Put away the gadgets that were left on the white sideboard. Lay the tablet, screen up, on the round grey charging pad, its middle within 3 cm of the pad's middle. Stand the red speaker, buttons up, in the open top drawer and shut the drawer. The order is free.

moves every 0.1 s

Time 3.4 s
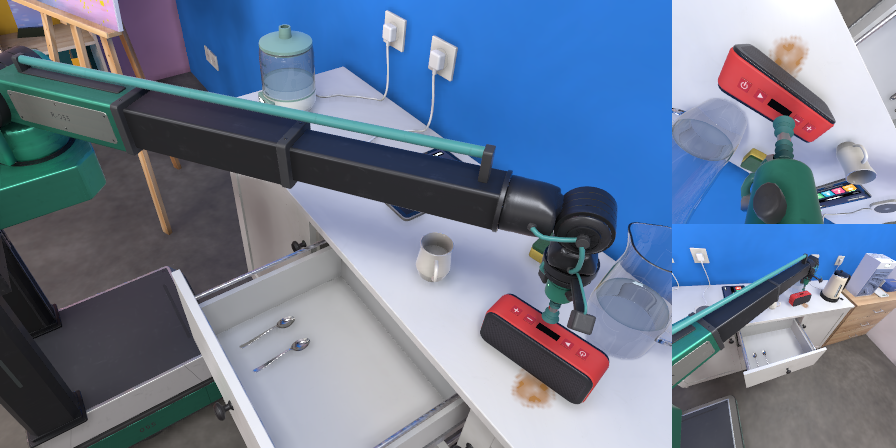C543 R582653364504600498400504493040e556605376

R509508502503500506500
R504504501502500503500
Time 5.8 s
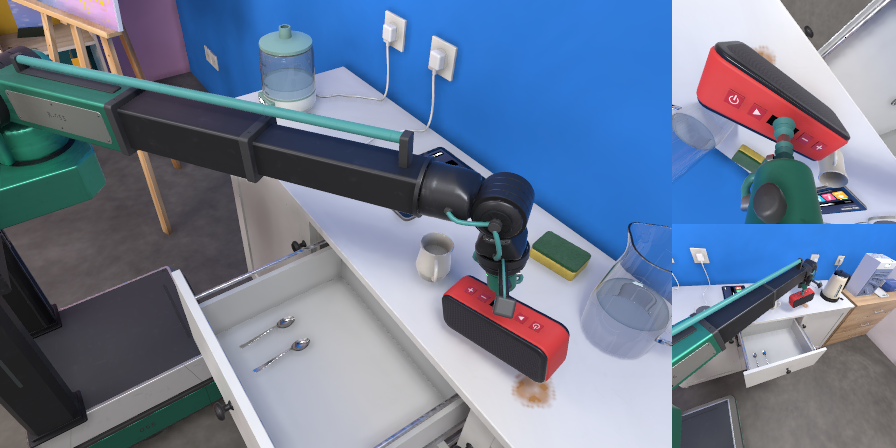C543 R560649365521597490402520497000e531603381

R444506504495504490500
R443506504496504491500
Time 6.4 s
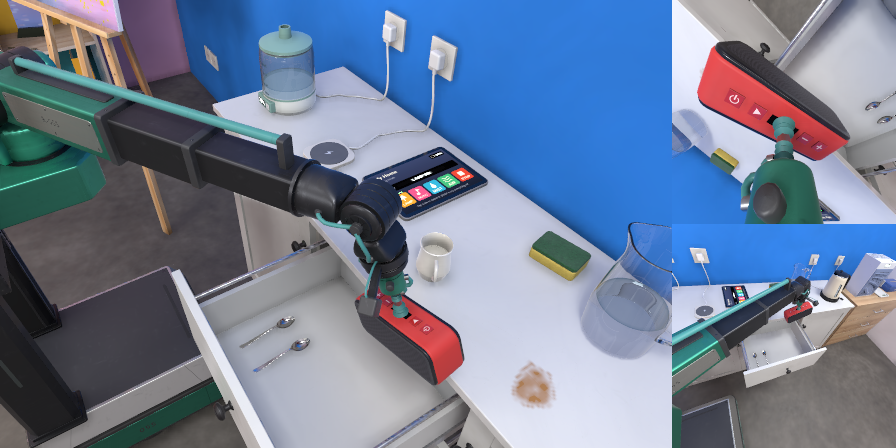C543 R523654368526595485404527505000e491609388

R446511504503504505500
R448516503503504505500
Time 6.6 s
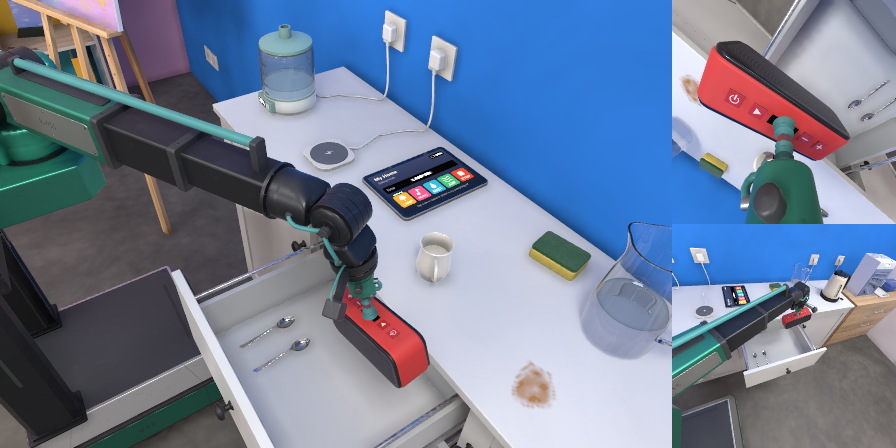C543 R512658369523596486403524509000e482611389

R454527503503503506500
R462537503504503507500
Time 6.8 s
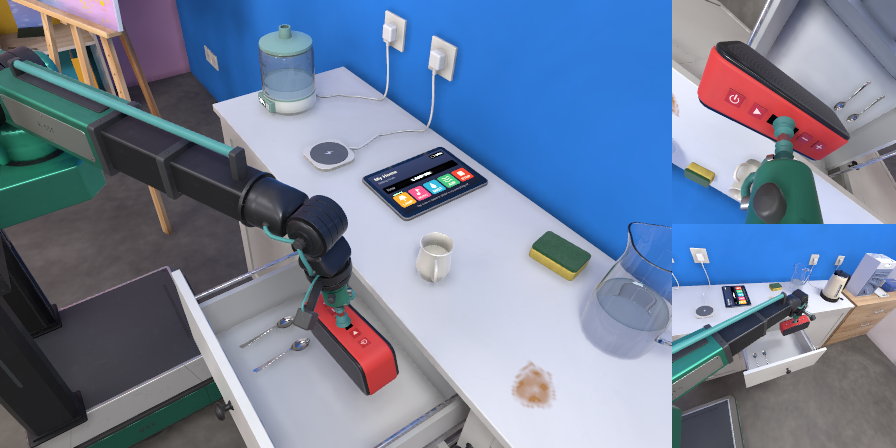C543 R502664369518598488403519511000e474615389

R475546502505502508500
R485551501505500508500
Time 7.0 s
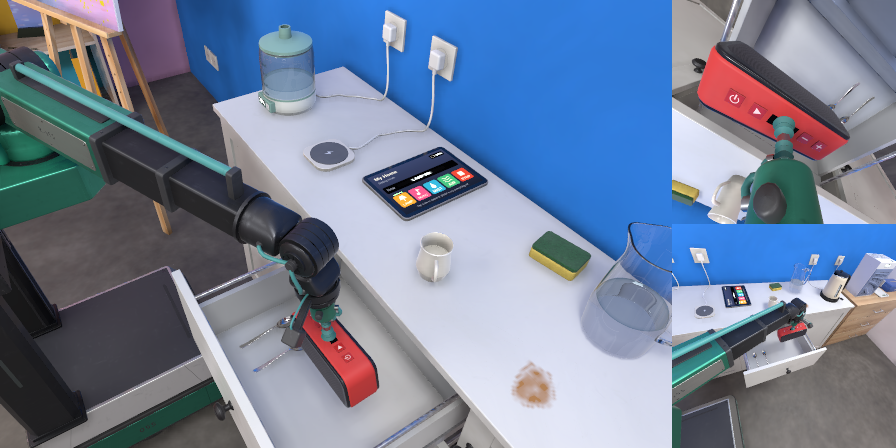C543 R498675370512599492402513513000e471623388

R494554500505500508500
R498554500505500507500
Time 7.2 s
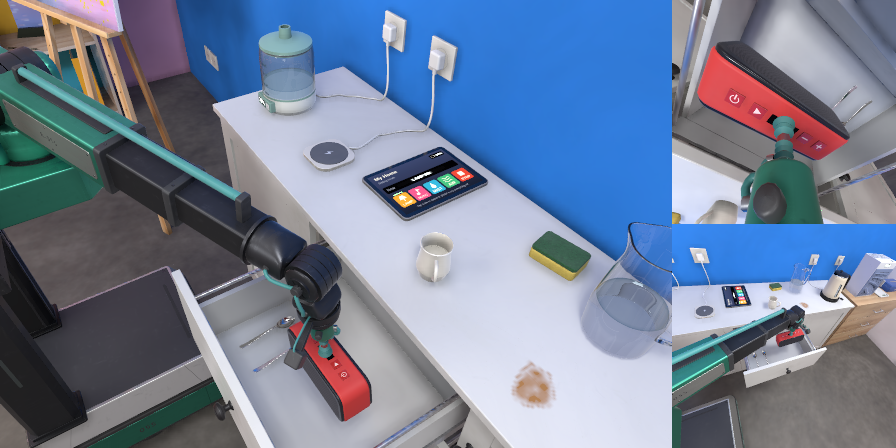C543 R497687370506600495401507513000e472633386

R500555500504500506500
R500554500504500505500
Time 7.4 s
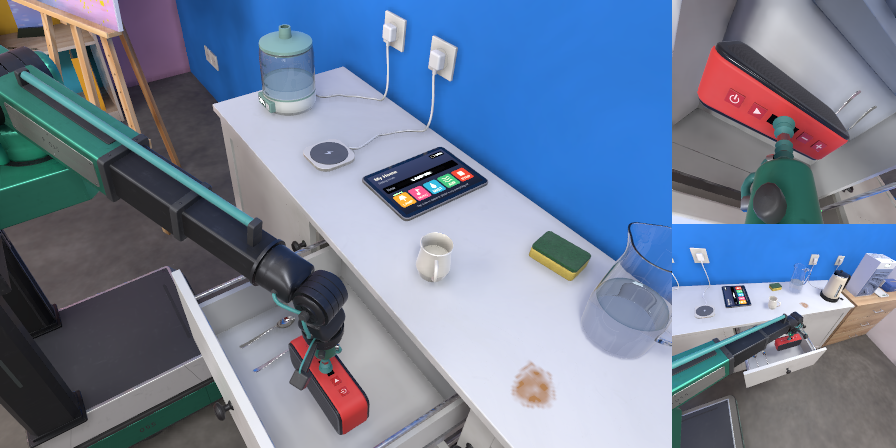C543 R497700370502600498401502513000e475644385

R500549500502500503500
R499542500
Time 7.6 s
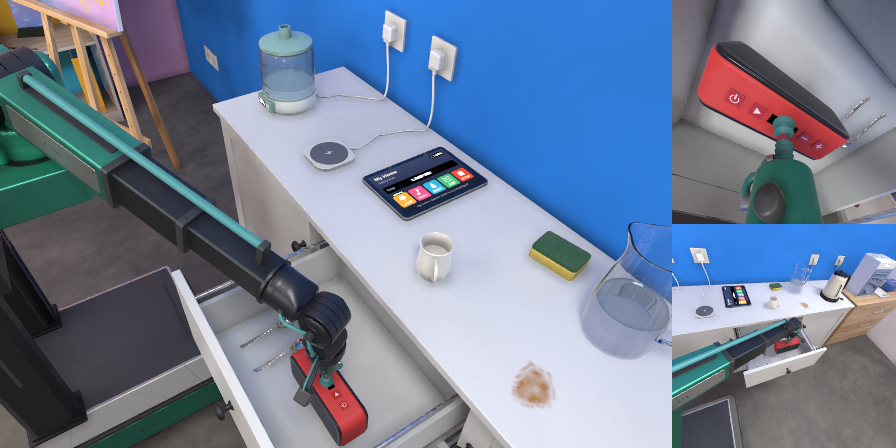C543 R497711370500600500401500513000e476654383

R499529501500500501500
R500518501
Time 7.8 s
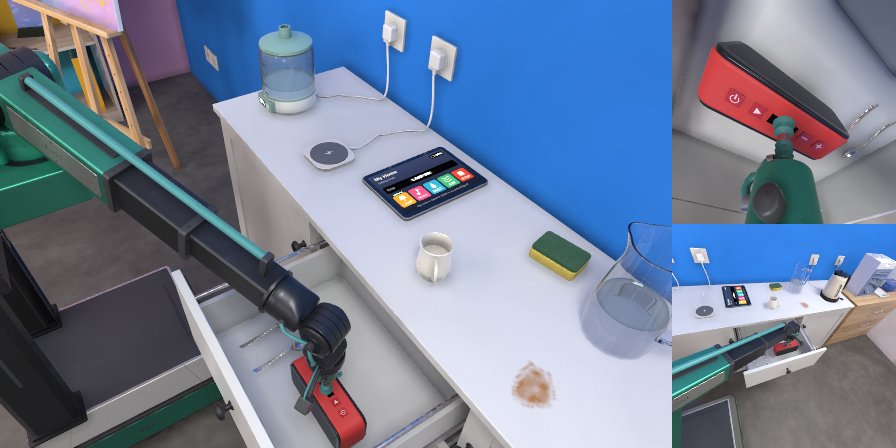C543 R497717370499600500401499513000e477661383

R500509500
R500505500
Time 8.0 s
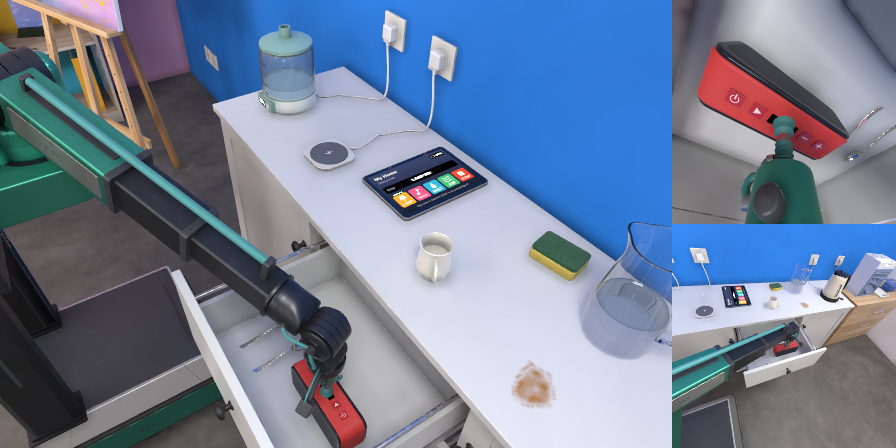C543 R497718370500600500401500513000e477663383

hold
hold
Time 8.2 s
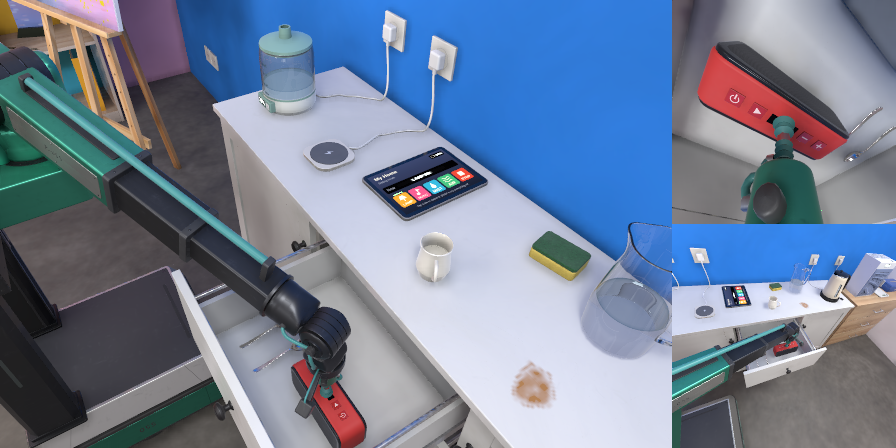C543 R497718370500600500401500513000e477663383

R500503500500500500530
hold
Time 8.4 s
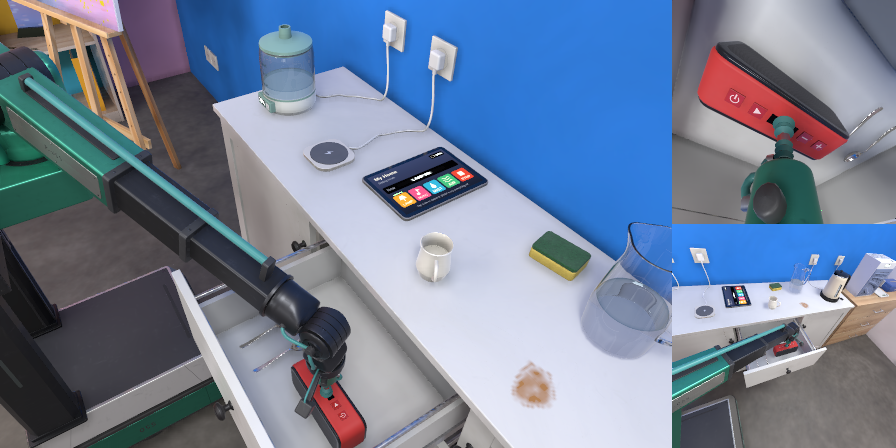C543 R497718370500600500401500513000e477663383

hold
hold
